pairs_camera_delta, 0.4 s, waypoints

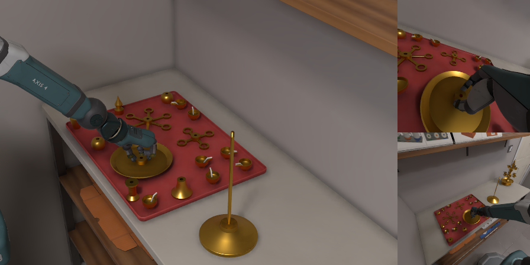R -154 65 1543, -4 63 78, 99 -7 11, 13, tips 15 27 124, 15 66 125, 6 44 70. Base. Camera 930, 0 -83 -55

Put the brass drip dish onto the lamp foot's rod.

position x=+24 y=-43 z=-65 rotation rx=+0.0 ry=+3.8 rz=+2.6 grip=-13 thumb thumb_x=+2 thumb_y=+17 thumb_z=-5 index index_x=+3 index_y=-17 index_z=-6 middle middle_x=+0 middle_y=+0 middle_z=-5 | base forward=+0 left=+0 turn_left=+0.0
